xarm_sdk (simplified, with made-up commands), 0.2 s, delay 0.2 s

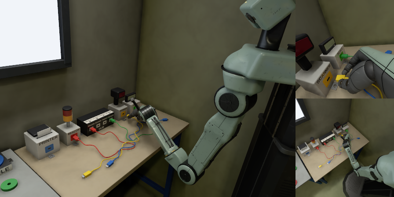R 541 -396 43, 70 -30 -65, -39 -92 0, 4, tips 19 41 149, 21 73 150, 8 54 76, -13 50 68. Base. Camera 283 722 666, 14 -91 -40, -98 -19 10
arm.set_servo_cartesian([541.5, -395.6, 42.6, 179.9, -49.4, -22.9])
arm.set_gripper_position(28)
arm.move_thumb(19.4, 40.7, 148.5)
arm.move_index(21.1, 73.1, 150.1)
arm.move_middle(8.4, 54.0, 76.0)
arm.move_ring(-13.3, 50.5, 67.5)
base.move(0.0, 0.0, 0.0)

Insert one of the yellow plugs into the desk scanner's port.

arm.set_servo_cartesian([554.9, -386.2, 48.6, 181.7, -50.4, -31.9])
arm.set_gripper_position(0)
arm.move_thumb(19.9, 48.5, 146.3)
arm.move_index(22.2, 64.5, 147.9)
arm.move_middle(8.3, 54.2, 76.1)
arm.move_ring(-13.3, 50.5, 67.3)
base.move(0.1, 0.0, 0.0)
